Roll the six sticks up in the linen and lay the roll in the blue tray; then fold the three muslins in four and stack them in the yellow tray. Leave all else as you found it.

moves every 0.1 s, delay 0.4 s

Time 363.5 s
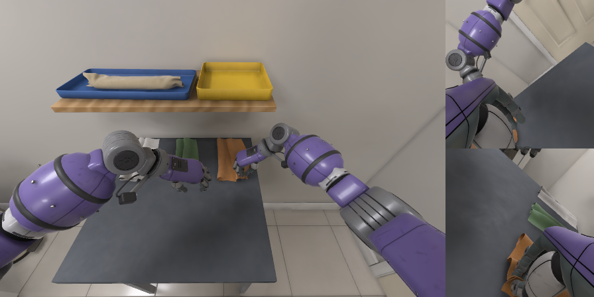C545 R523633351500600509400500502000t516543622i520557624m504557624r487555622e572577282 L480606318501598520401504486034t515478624i521429625m504429625r487428622e401576261 E500545

R517489498i500494498e517494496 L505510508499503500500
R518490499501500500500r500499500e516494496 L505509508499502499500
R518490499t501507498i500494498m500498500 L505509508499502499500
R517491498501499500500 L505509508500503499500
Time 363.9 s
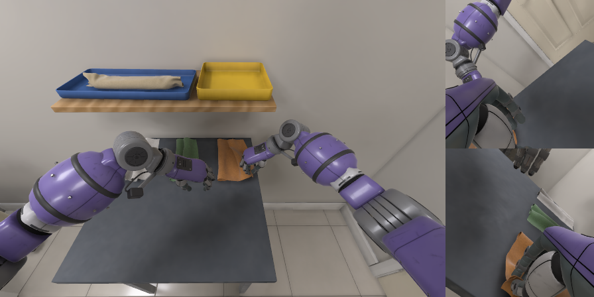C545 R529629351500599511400500501000t516543622i521557624m504557624r487555622e577576280 L482610321503598518401505490034t515478624i521429625m504429625r487428622e404578263 E500545

R518493498 L505509508500503500500
R519494498t501508497i499493498m500498499r500499500 L505509508499503500500
R520494499i499492498 L505509508499503499500
R519494499r500499500 L505510508499503499500
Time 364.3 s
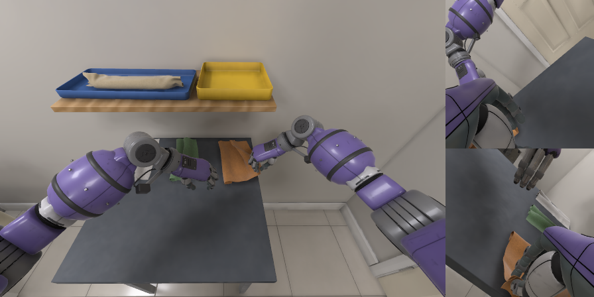C545 R536625350500599513400500501000t516543622i521557625m504556624r487554622e583574278 L484614324504599516400505493034t515478624i521429625m504429625r487428622e408579265 E500545

R519494498 L505510508499502499500
R515496498t501509497i500492497r500499500 L504507506499502500500
R511497499 L503505504
R505498500
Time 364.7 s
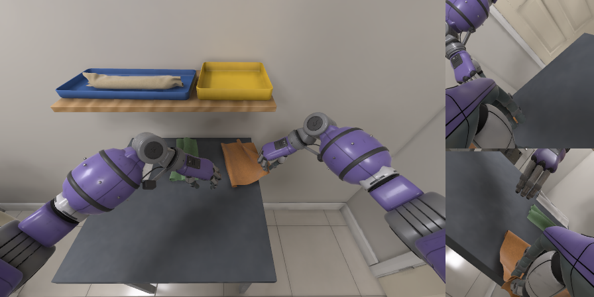C545 R545621349500599513400500500000t516543622i521557625m504555624r487553622e588572276 L486618328506599515400506499034t515478624i521429625m504429625r487428622e412580268 E500545

R502499500 L500501501
Rm500498500
hold
Rm500498499
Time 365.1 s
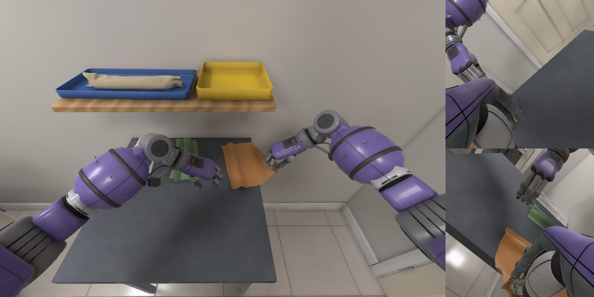C545 R550620349500599513400500500000t516544623i521557625m504555624r487552622e591571275 L488621330507599513400506501034t515478624i521429625m504429625r487428622e415581270 E500545

Rm500498499r500499500
Rt501509497
hold
Ri499491497
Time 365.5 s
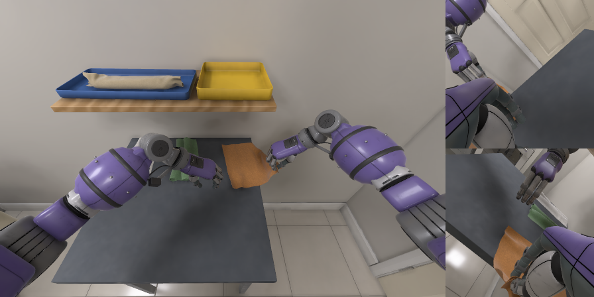C545 R551620349500599513400500500000t516544623i522557625m504555625r487552622e591571275 L488621330506599514400506501034t515478624i521429625m504429625r487428622e415581270 E500545

hold
Rt501509496
Rm500497499
L505502502
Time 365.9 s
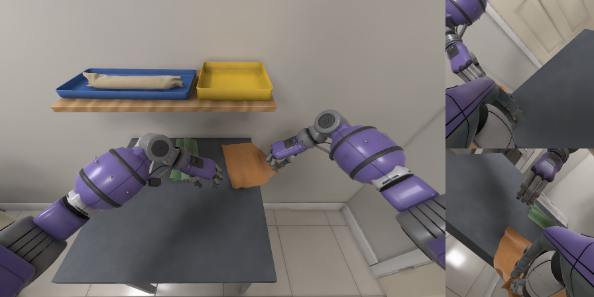C545 R551620349500599513400500500000t516544623i522557625m504555624r487551622e591571275 L488621330506599514400506501034t515478624i521429625m504429625r487428622e415581270 E500545

L511504504499499500500
L519506508498498501500
L524507510498498502500
L528508511498498502500
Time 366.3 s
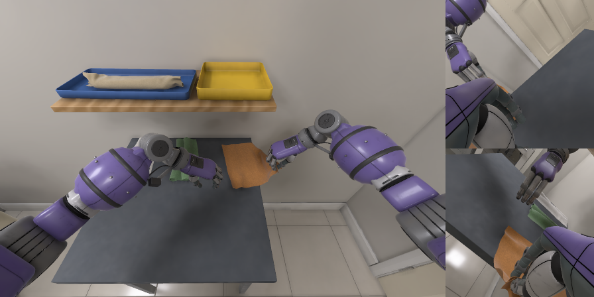C545 R551620349500599513400500500000t516544623i521557626m504555624r487551622e591571275 L488621330506599514400506501034t515478624i521429625m504429625r487428622e415581270 E500545

L528509511497497502500
L528509512498497502500
L528508512498497501500
L528509511498497501500
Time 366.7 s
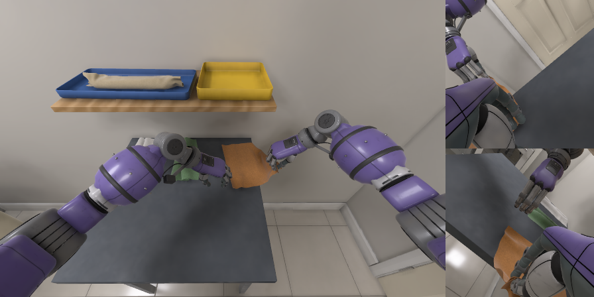C545 R551620349500599513400500500000t516543623i521556626m504554624r487551622e591571275 L496624334504599511400505498034t515478624i521429625m504429625r487428622e422582274 E500545

L525509510498497502500
L520508508
L513508505499499501500
L506509503
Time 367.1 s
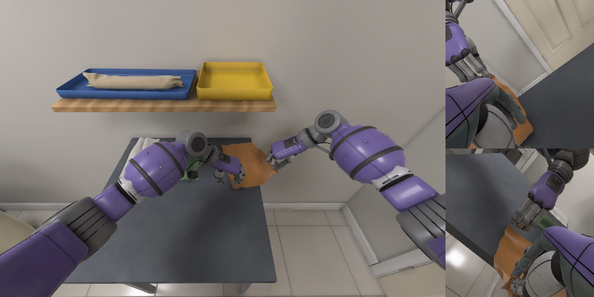C545 R551620349500599513400500500000t516543623i521556626m504554624r487551622e591571275 L508628338502600507400502494034t515478624i521429625m504429625r487428622e434582280 E500545

L503508502
L501508502
L502508501
L502507500
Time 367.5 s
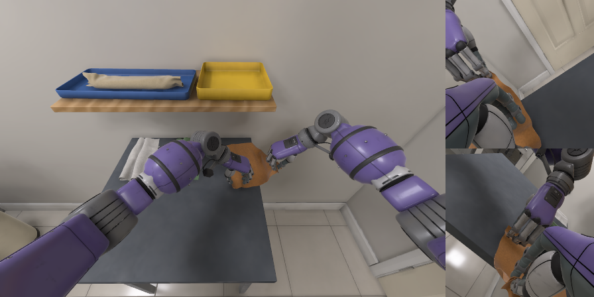C545 R551620349500599513400500500000t516543623i521556626m504554624r487551622e591571275 L515631341500600504400500492034t515478624i521429625m504429625r487428622e444580283 E500545

L501505500
L500503501
hold
hold
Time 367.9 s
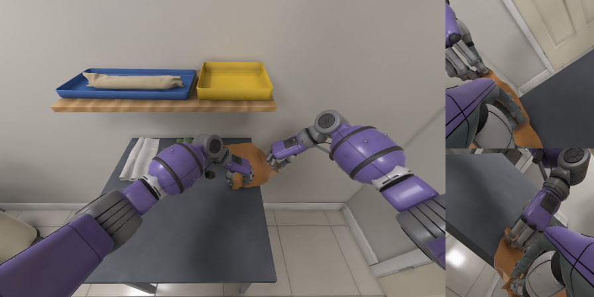C545 R551620349500599513400500500000t516543623i521556626m504554624r487551622e591571275 L516635342500600505400500492034t515478624i521429625m504429625r487428622e446581283 E500545

L500502500t500498500m500501500r500502500
L501502500t500496500r500505500
L502502500t500491499i500503500m500502500
L502502500t501486497i500507499m500504499r500504500
L502502500t501486497i500507499m500504499r500503500
L501502500t501490497i500506499m500504499r500503500
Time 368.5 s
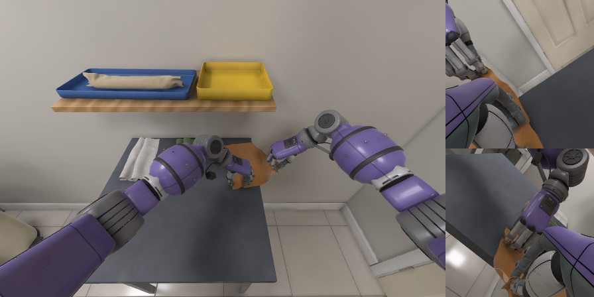C545 R551620349500599513400500500000t516543623i521556626m504554624r487551622e591571275 L516635342500600505400500492033t515478624i521430625m504429625r487430622e447581283 E500545

L501501500i500504500m500504500r500503500
L502501500t500497500i500503500r500503500
L502501501t500497500i500503500m500503500
L502501501t500496499i500503499m500503499r500503500
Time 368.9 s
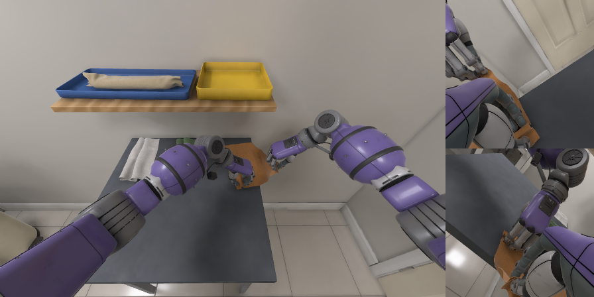C545 R551620349500599513400500500000t516543623i521556626m504554624r487551622e591571275 L517635342500600505400500492014t516463622i521436624m504434624r487435622e448581283 E500545

L502501500t500495499i500503500m500503500r500503500
L502501500m500503500
L502501500t500494499i500503500r500502500
L502501500t500493498i500503499m500503499r500502500
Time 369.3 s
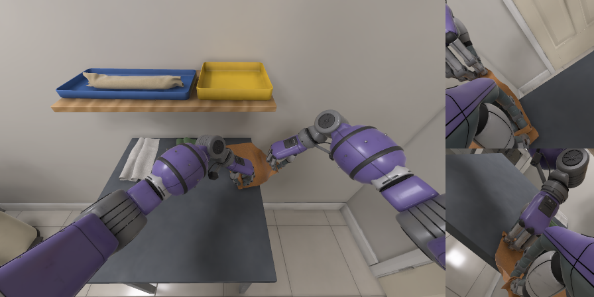C545 R551620349500599513400500500000t516543623i521556626m504554624r487551622e591571275 L518635342500600505400500491008t516461622i521440624m504437624r487438622e449581283 E500545

L502501500t501492497i500503499m500504499r500502500
L502501500i500503499r500502500
hold
L502501500r500501500
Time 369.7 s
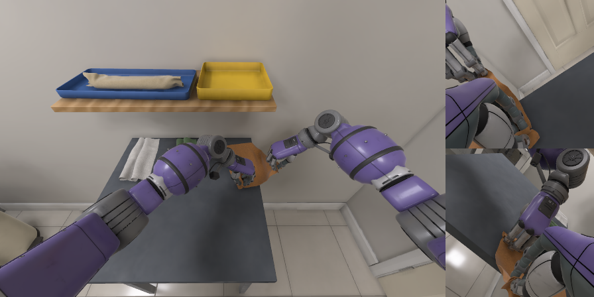C545 R551620349500599513400500500000t516543623i521556626m504554624r487551622e591571275 L519635342500600505400500491006t516461623i521442624m504439625r487441622e449580284 E500545

hold
Li500503500
hold
Lt500494499r500501500
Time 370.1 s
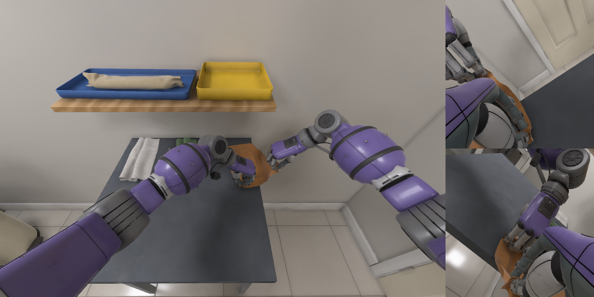C545 R551620349500599513400500500000t516543623i521556626m504554624r487551622e591571275 L520636342500600505400500491000t516458621i521444623m504442624r487444622e450580284 E500545

Lm500502500
Li500503499r500501500
Lt501493498i500504499m500503500r500502500
R500501499t501511496i499491497 L499500499t501491497i500505499m501504499
R499504495500500501500t501512495i499490496 L497497496501501499500t501490496i499506498
R498508489500500503500t501513495 L494493492502503497500t501489496i499507498m500504498r500501500
R498512483499500504500 L491487488504505496500
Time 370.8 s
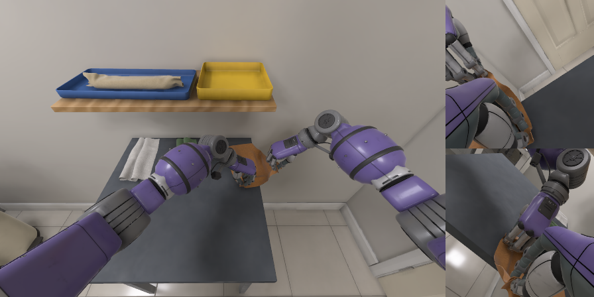C545 R551620349500599513400500500000t516543623i521556626m504554624r487551622e591571275 L520635342500600505400500491000t516458622i521444624m504442624r487445622e450580284 E500545

R497514477499499505500 L488483483504505495500r500501500
R494512473498499506500 L485482480503505495500m501504499
R492507469497499506500 L482485477501504495500i500508497r500501500
R489500465496499506500 L479488473498503494500t501488495
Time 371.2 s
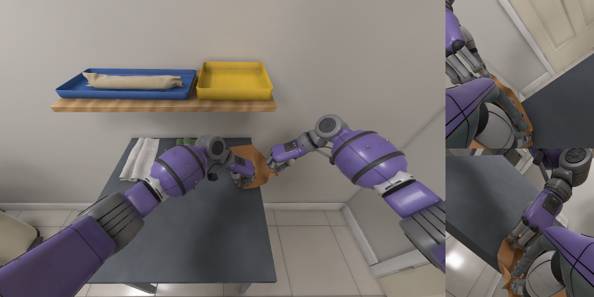C545 R550622346498599513400497500000t515544623i521556625m504554624r487551622e592572273 L518633340503600507400503494000t516458623i521444625m504444624r487447622e447581282 E500545

R487493461496500506500 L476489469496501494500e465504480
R485487462495500505500 L476487469495500495500
R483484464495499504500e515495483 L477484470494500496500
R481479468494499503500 L478479471494501498500
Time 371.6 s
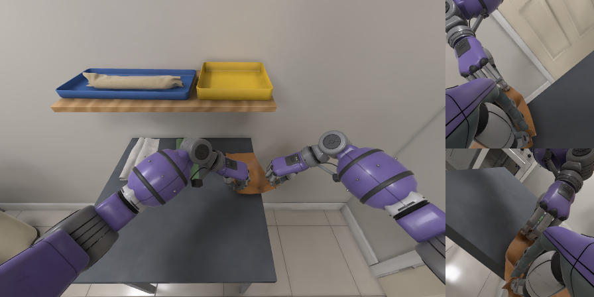C545 R547626334489599510401490499000t515544623i521556625m504554625r487551622e596576264 L512626331510599511401510501000t516458623i521444625m504445625r487448622e435585277 E500545

R481475472494500501500 L479475473494501499500
R480472473494500500500 L479472474494500500500
R480471475494500500500 L480471475493500500500
R480469477494500500500 L481469477493500501500
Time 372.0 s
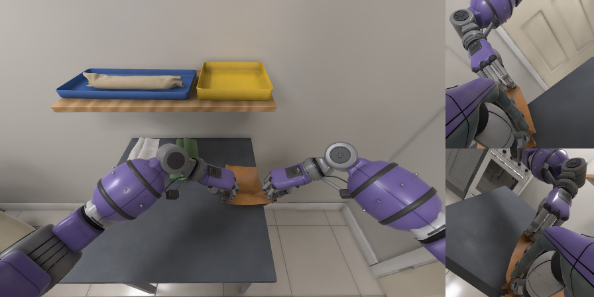C545 R540620318483599504401483499000t515544623i521556625m504554625r487551622e603577255 L502620318517598504401517500000t516458623i521444625m505445625r487448622e421586268 E500545

R480466479493500500500 L481466479493500501500
R481465481493500499500 L481465482493500502500
R481464483493499499500 L482464483493501502500
R482465484494499499500 L483465484493501501500
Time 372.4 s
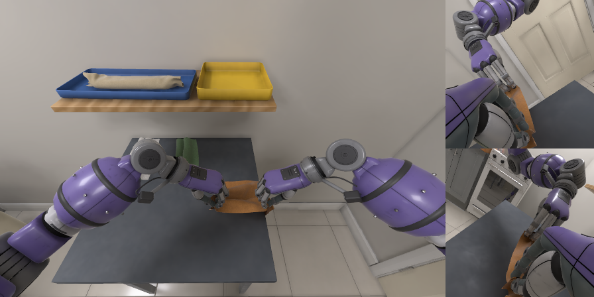C545 R532608307483598496401483501000t515544623i521556625m504554625r487551622e606574253 L494608307517598496402517499000t516458623i521444625m505445625r487448622e410582264 E500545

R484467485494500499500 L484468485494500501500
R486471486496500499500 L485471486495500501500
R487474487497500500500 L487474488
R487476488497500500500 L488476489497500500500
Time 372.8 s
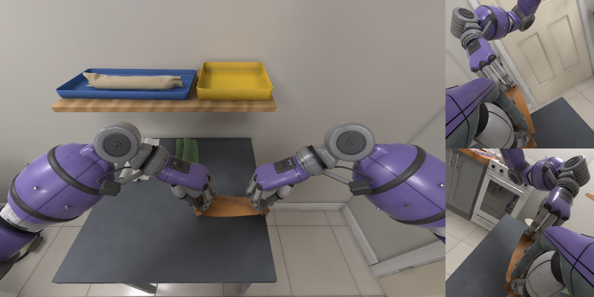C545 R524593299485598487401485502000t515544623i521556625m504554625r487551622e606571258 L486594299515598487401515498000t516458623i521444625m505445625r487448622e403576263 E500545

R489478490 L490478490
R491483492 L492482492498500500500
R494488494499500500500 L494488494
R497494496 L497494497
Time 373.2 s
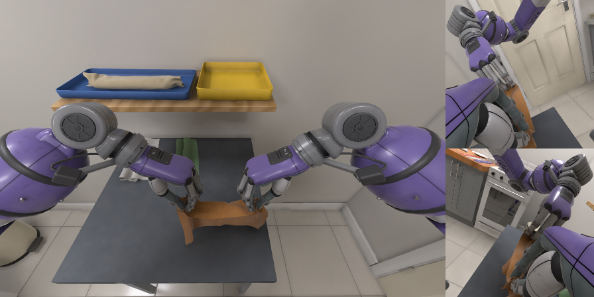C545 R518581293486597481401486503000t515544623i521556625m504554625r487551622e603569264 L480582293514597482401514497000t516458623i521444625m505445625r487448622e397570263 E500545

R499498499 L499498499
hold
hold
hold
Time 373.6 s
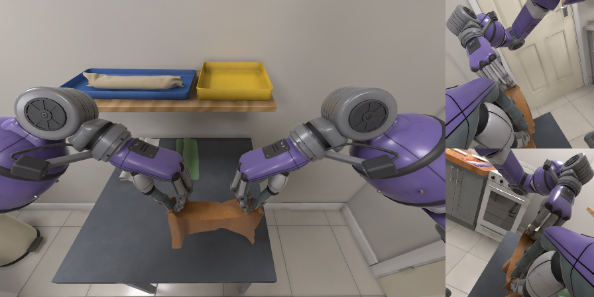C545 R515575289486597480401487503000t515544623i521556625m504554625r487551622e601567268 L477575290514597480401514497000t516458623i521444625m505445625r487448622e394566262 E500545

hold
hold
hold
hold
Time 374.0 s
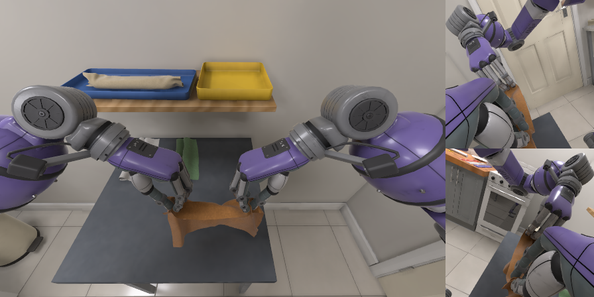C545 R514575289486597479401487503000t515544623i521556625m504554625r487551622e600567269 L477575289514597479401514497000t516458623i521444625m505445625r487448622e394566262 E500545

hold
hold
hold
hold
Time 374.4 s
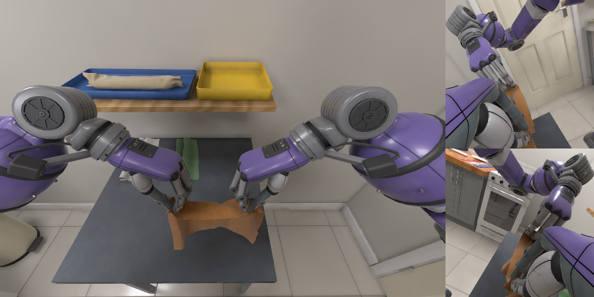C545 R514575289486597479401487503000t515544623i521556625m504554625r487551622e600567269 L477575289514597479401514497000t516458623i521444625m505445625r487448622e394566262 E500545

hold
hold
hold
hold
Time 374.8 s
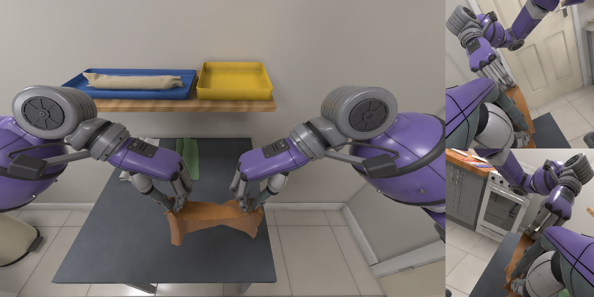C545 R514575289486597479401487503000t515544623i521556625m504554625r487551622e600567269 L477575289514597479401514497000t516458623i521444625m505445625r487448622e394566262 E500545

hold
hold
hold
hold
